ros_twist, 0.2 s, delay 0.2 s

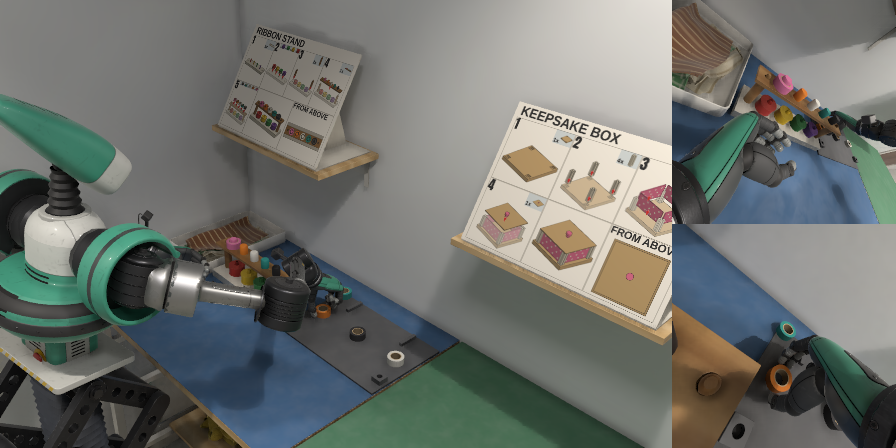R 615 -205 25, 0 2 -100, 99 -10 0, 46, tips 15 16 125, 24 77 125, 7 77 125, -10 41 66, -22 40 60. L 460 106 90, -6 -97 -24, -96 -1 26, 22, tips 15 -28 124, 21 -66 126, 4 -66 125, -13 -66 122, -27 -68 109. Base. Camera -641 -1279 1165, 68 56 -47, 64 -77 1

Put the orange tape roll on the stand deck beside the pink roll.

right_twist: {linear: {x: 0.000, y: 0.000, z: 0.000}, angular: {x: 0.00, y: 0.00, z: 0.00}}
right_gripper: {position: 0.033}
right_thumb: {thumb_x: 0.000, thumb_y: 0.011, thumb_z: 0.000}
right_index: {index_x: 0.000, index_y: -0.016, index_z: 0.000}
right_middle: {middle_x: 0.000, middle_y: -0.016, middle_z: 0.000}
right_ring: {ring_x: 0.000, ring_y: 0.000, ring_z: 0.000}
right_little: {little_x: 0.000, little_y: 0.000, little_z: 0.000}
left_twist: {linear: {x: 0.000, y: 0.000, z: 0.000}, angular: {x: 0.00, y: 0.00, z: 0.00}}
left_gripper: {position: 0.022}
left_thumb: {thumb_x: 0.000, thumb_y: 0.000, thumb_z: 0.000}
left_index: {index_x: 0.000, index_y: 0.000, index_z: 0.000}
left_middle: {middle_x: 0.000, middle_y: 0.000, middle_z: 0.000}
left_ring: {ring_x: 0.000, ring_y: 0.000, ring_z: 0.000}
left_little: {little_x: 0.000, little_y: 0.000, little_z: 0.000}
cmd_vel: {linear: {x: 0.000, y: 0.000}, angular: {z: 0.00}}
